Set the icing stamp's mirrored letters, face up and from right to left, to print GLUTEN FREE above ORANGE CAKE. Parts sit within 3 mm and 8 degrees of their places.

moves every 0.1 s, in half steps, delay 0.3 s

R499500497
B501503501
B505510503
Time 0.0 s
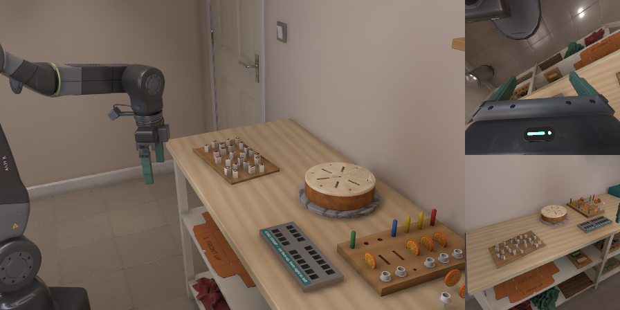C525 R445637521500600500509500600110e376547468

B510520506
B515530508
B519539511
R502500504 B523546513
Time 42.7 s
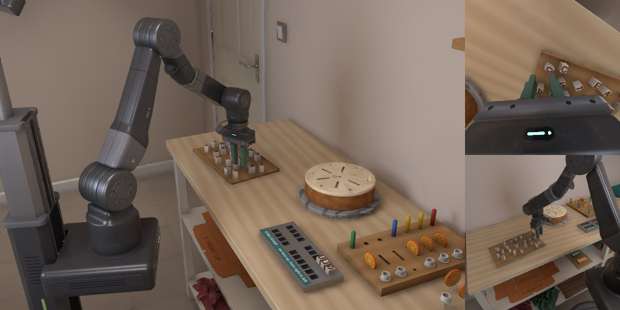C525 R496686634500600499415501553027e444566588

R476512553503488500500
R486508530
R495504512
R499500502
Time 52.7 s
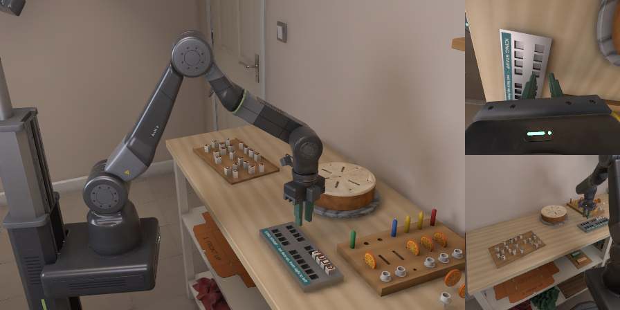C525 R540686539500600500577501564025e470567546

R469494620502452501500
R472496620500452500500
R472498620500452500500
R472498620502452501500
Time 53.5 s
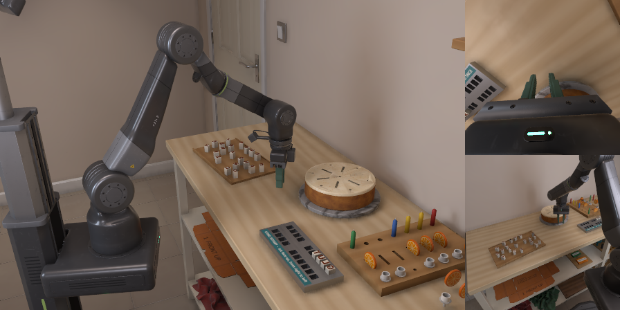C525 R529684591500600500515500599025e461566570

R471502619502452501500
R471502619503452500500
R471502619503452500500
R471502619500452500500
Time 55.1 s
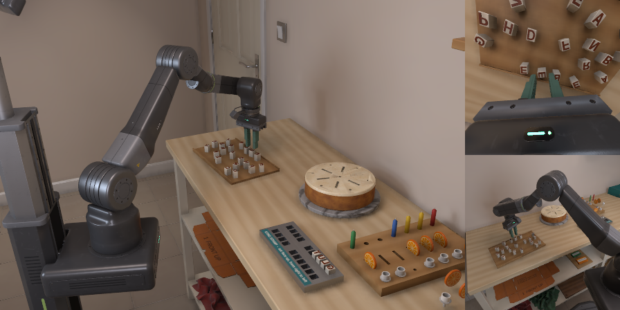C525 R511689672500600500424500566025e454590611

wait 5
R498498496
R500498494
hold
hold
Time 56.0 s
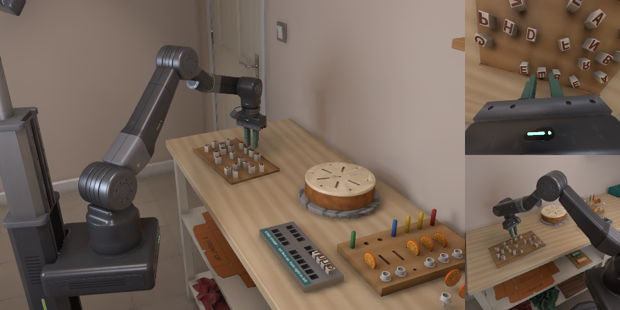C525 R511689672500600500424500565025e454590611

hold
R497510497
R497524497
R497528497
R498522499500500500488
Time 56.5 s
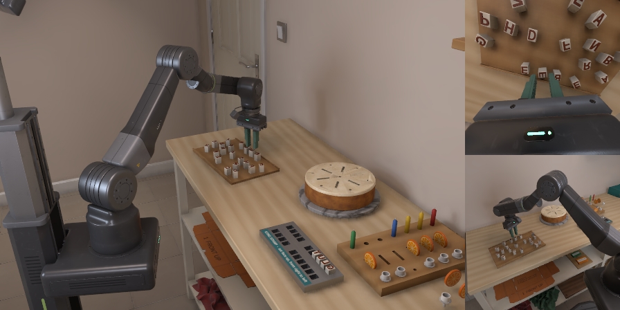C525 R511690671500600500424500565025e454590611

R498512499
R498504499
hold
hold
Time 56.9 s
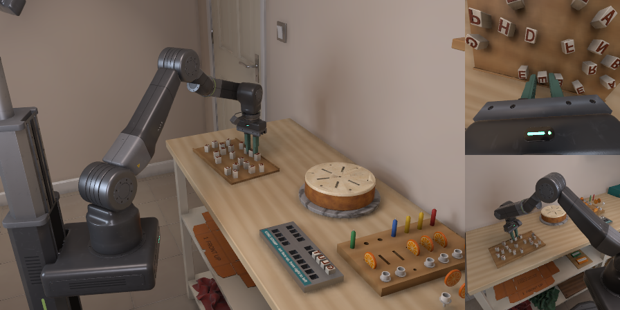C525 R511695671500600500424500565025e455592612

hold
R498498499500500500493
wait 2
R497476497
R498454496
R502446486
R506456468500498500500
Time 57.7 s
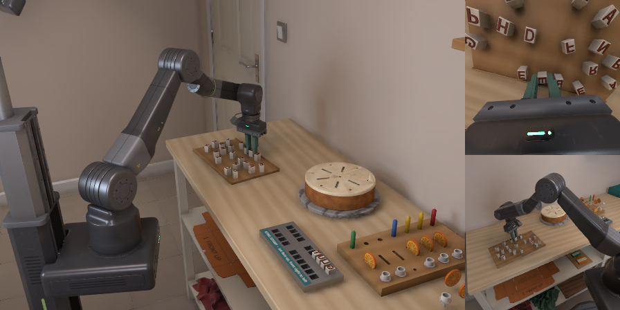C525 R511694671500600500424500566019e455591612

R513466435500494500500
R519476403500488500500
R524482382500482500500
R526486376500476500500
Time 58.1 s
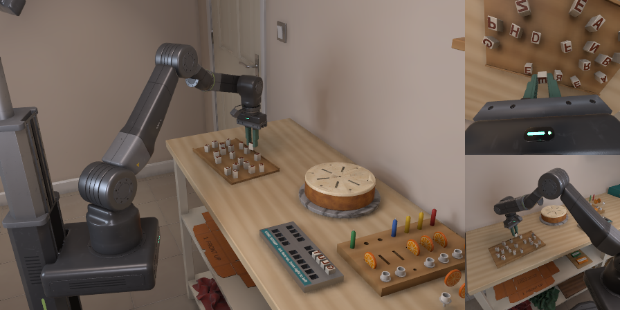C525 R512685667500600500424500565019e454584606

R526488373498474499500
R526490373498472499500
R525490374500472500500
R526492376500474500500
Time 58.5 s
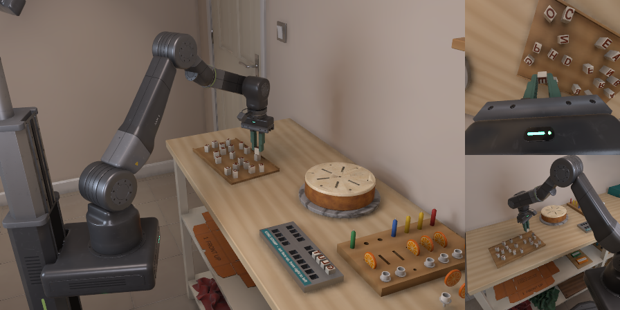C525 R518682642500600501415500553019e455574592

R526494373498474499500
R526496373497474500500
R526496373497474500500
R527498374500474500500
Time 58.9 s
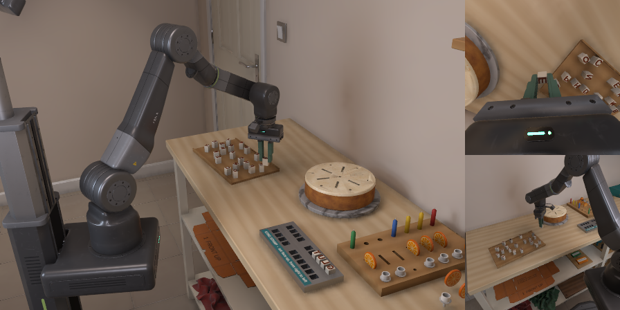C525 R523681616500600501406500535019e457567578

R526498373500474500500
R526498373498474499500
R525500374498472499500
R526502376498472499500
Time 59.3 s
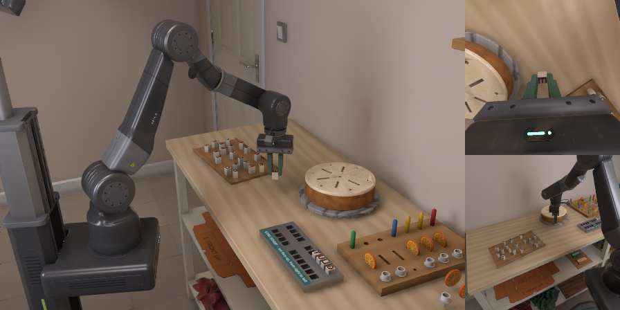C525 R529680589500600500401500516019e460564566

R527504374500474500500
R526504373500474500500
R525504374498472499500
R526506376498472499500
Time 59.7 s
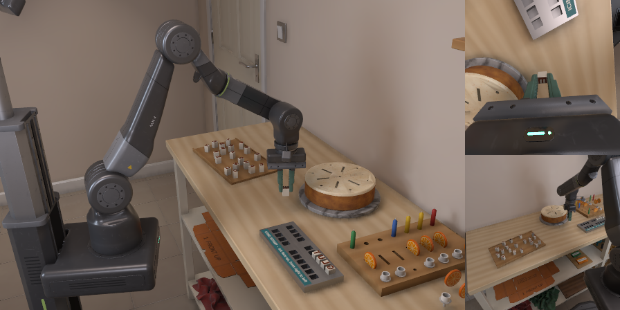C525 R535681562500600500400500495019e464564554

R526508378498474499500
R525512380497476500500
R521514395497482500500
R515516416500490500500
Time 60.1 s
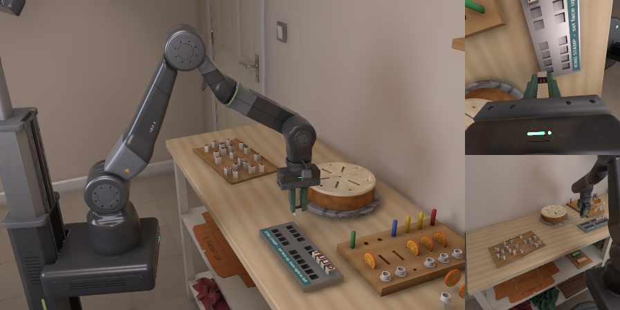C525 R540682535500600500403500476019e470566542

R511516447
R506518471498498499500
R501512490
hold
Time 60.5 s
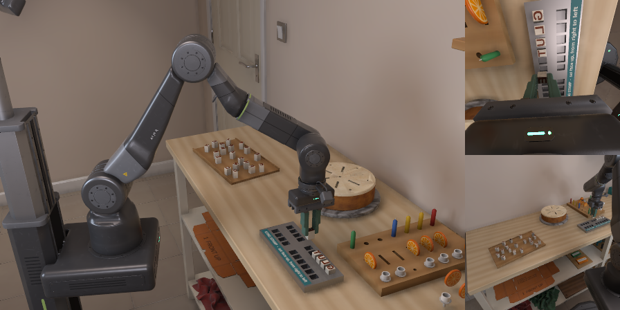C525 R545686514500600500406500465019e475570534

hold
hold
hold
hold
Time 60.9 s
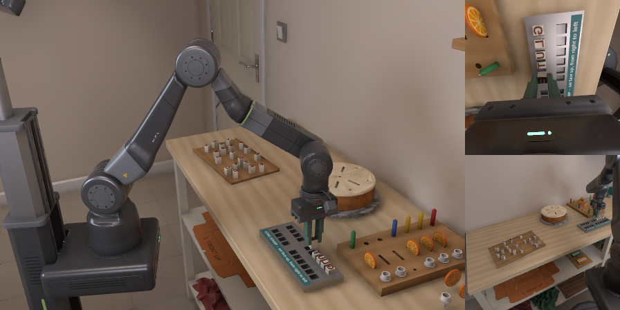C525 R545688511500600499407500464019e476571533

R499498502
hold
R497498503
hold
R499500502
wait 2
R497504500
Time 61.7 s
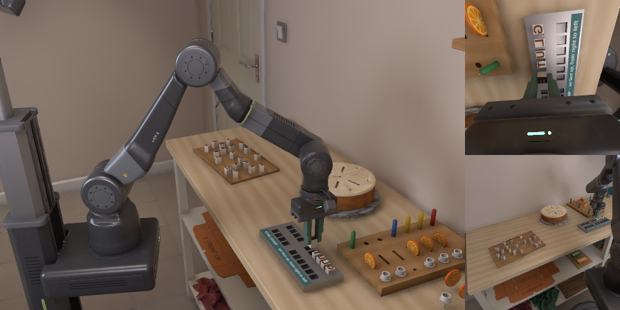C525 R545688512500600499407500464019e476571533

R497510500
R500512500
R500510500
R497508500
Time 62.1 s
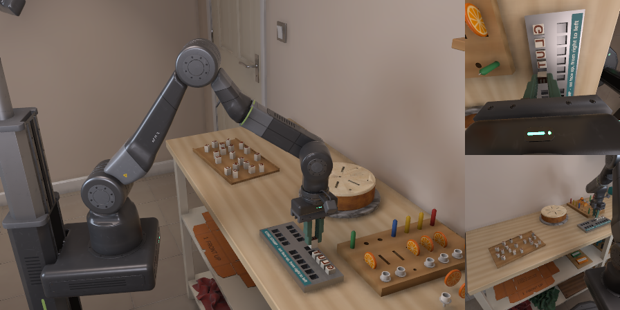C525 R545689512500600499407500464019e477571533

R497510500
R499510502
R499510502
R497510500
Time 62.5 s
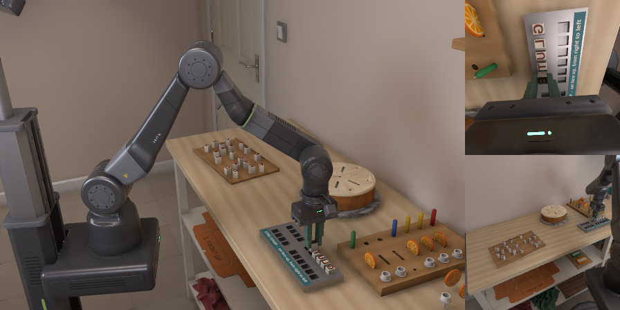C525 R545691512500600499407500464019e478573533

R497510500
R497510500
R499510502
R500506500
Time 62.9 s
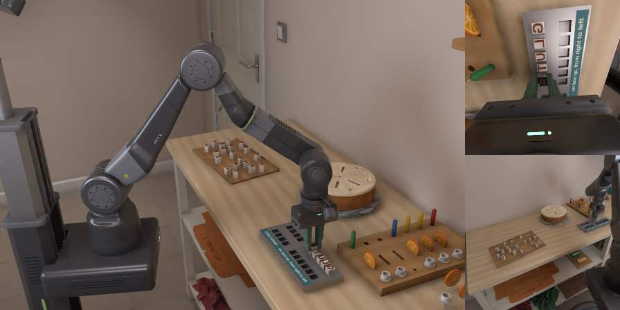C525 R545694512500600499407500464019e479574533

hold
hold
R497498500500500500510
R497498500500500500508
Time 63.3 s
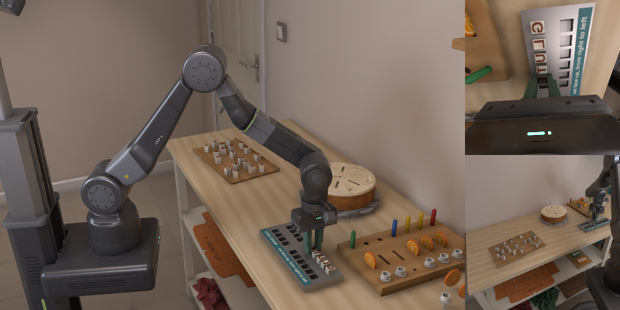C525 R545696512500600500407500464019e480574533

hold
hold
hold
R499486502
R497466503
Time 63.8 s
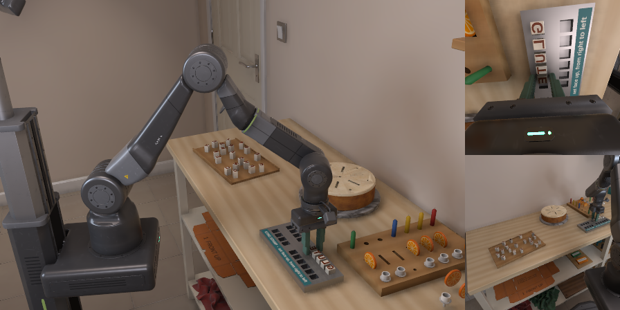C525 R545696512500600500407500464027e480574533

R491460524
R478468552
R466476584
R457480607
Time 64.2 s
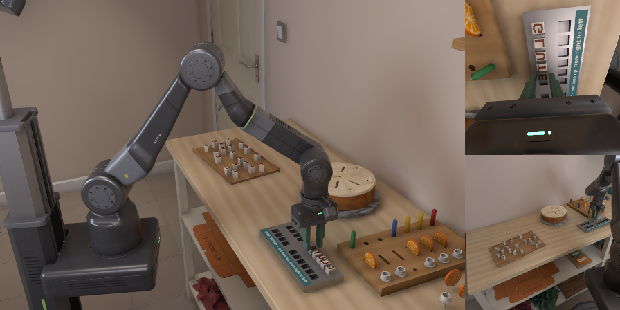C525 R545691514500600500407500464027e477572534

R454484620
R451488623
R452490622
R452492622
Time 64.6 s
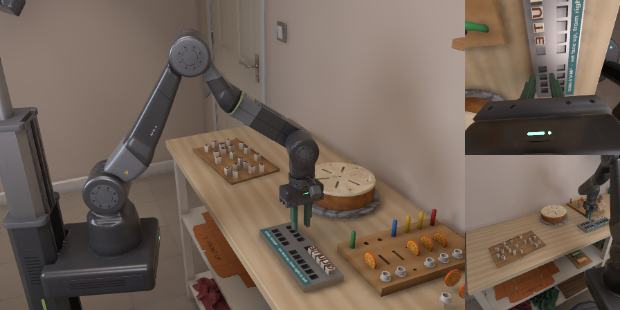C525 R537686535500600499407500464027e469565544

R451494621
R451494621
R452494622503498500500
R452496622
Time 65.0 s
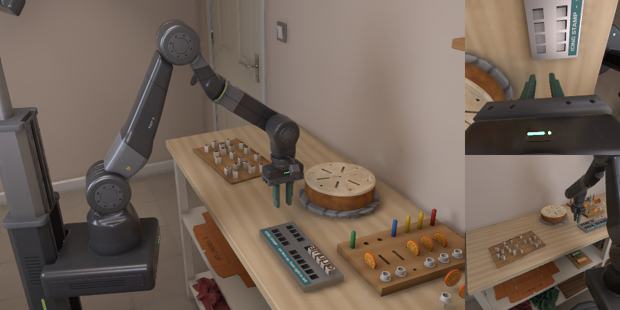C525 R527685561500600499407500464027e460562556

R454498620
R454498620
R451498621
R451500621
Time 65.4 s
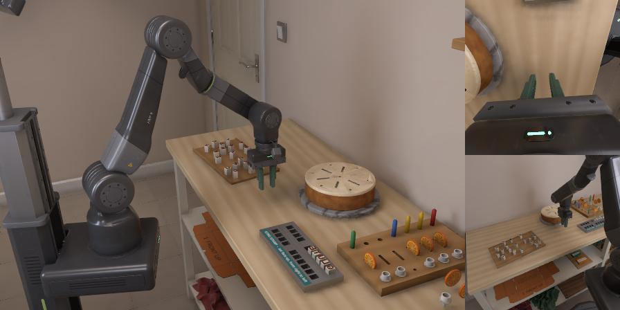C525 R517684587500600499407500464027e454561567

R454500620
R454500620
R454500620
R452502619
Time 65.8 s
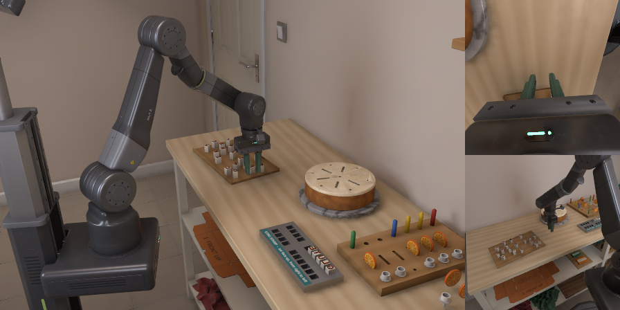C525 R507684614500600499407500464027e449563578

R452504619502498501500
R452504619
R454504620
R452506619
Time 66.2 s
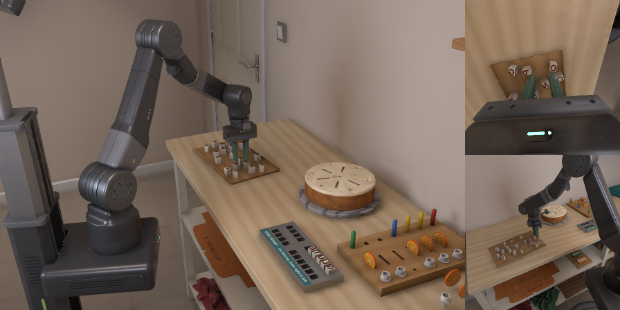C525 R498685640500600499407500463027e445568591

R454508610
R460510600
R470510576
R478512554
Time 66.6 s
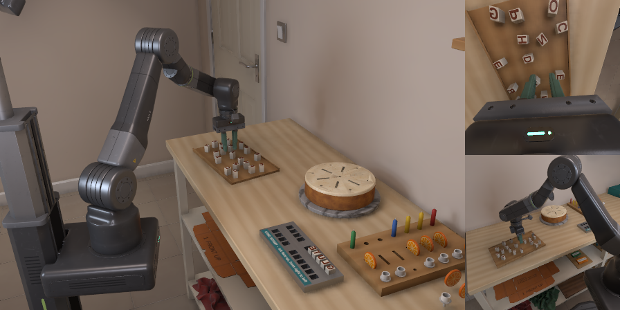C525 R488687666500600499407500463027e441576605

R487508528
R495502509
hold
hold
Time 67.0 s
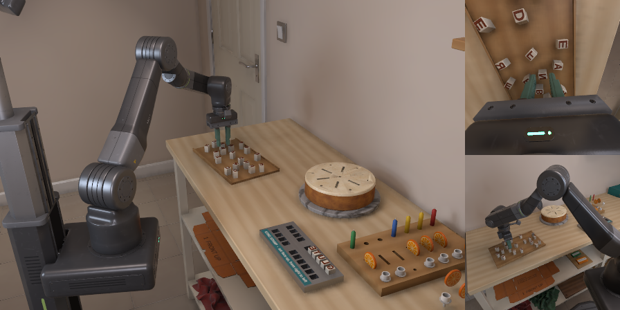C525 R483689679500600499407500463027e439583613

hold
hold
hold
R501498496
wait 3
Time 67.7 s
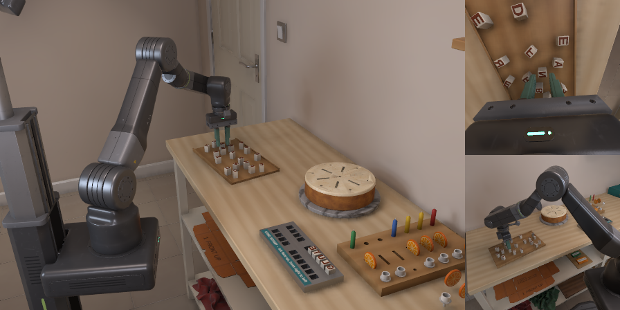C525 R483689679500600500407500463027e439583612

R497512497
R497526497
R498528499
R500522497500500500486
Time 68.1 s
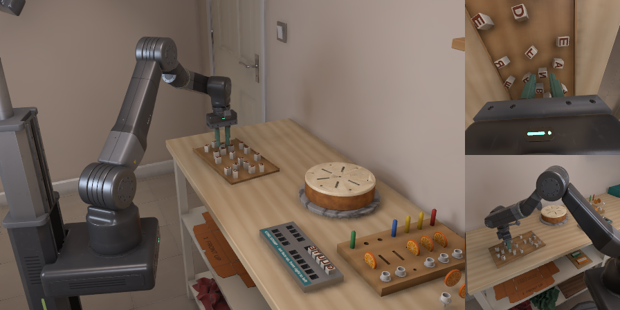C525 R483690679500600500407500463027e439583613

R500512497
hold
R498500499
hold
